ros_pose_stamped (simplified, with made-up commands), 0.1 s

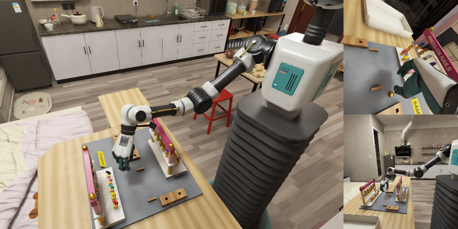R 624 -281 90, 0 0 -100, 79 61 0, 32, tips 15 23 124, 24 70 125, 7 70 125, -10 40 66, -21 39 60. Base. Camera 844 244 801, -51 -60 -62, -78 62 5
pose: {position: {x: 0.6236, y: -0.2811, z: 0.0904}, orientation: {x: -0.441, y: -0.898, z: -0.001, w: 0.001}}
gripper: {position: 0.0319}
thumb: {thumb_x: 0.0152, thumb_y: 0.0233, thumb_z: 0.1244}
index: {index_x: 0.0240, index_y: 0.0703, index_z: 0.1250}
middle: {middle_x: 0.0066, middle_y: 0.0702, middle_z: 0.1250}
ring: {ring_x: -0.0096, ring_y: 0.0399, ring_z: 0.0662}
little: {little_x: -0.0209, little_y: 0.0387, little_z: 0.0599}
base: {forward: 0.0000, left: 0.0000, turn_left: 0.000}

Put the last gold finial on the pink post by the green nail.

pose: {position: {x: 0.6239, y: -0.2820, z: 0.0898}, orientation: {x: -0.441, y: -0.898, z: -0.002, w: 0.001}}
gripper: {position: 0.0322}
thumb: {thumb_x: 0.0153, thumb_y: 0.0230, thumb_z: 0.1244}
index: {index_x: 0.0240, index_y: 0.0710, index_z: 0.1248}
middle: {middle_x: 0.0066, middle_y: 0.0701, middle_z: 0.1250}
ring: {ring_x: -0.0096, ring_y: 0.0398, ring_z: 0.0661}
little: {little_x: -0.0211, little_y: 0.0391, little_z: 0.0595}
base: {forward: 0.0094, left: 0.0096, turn_left: -0.063}
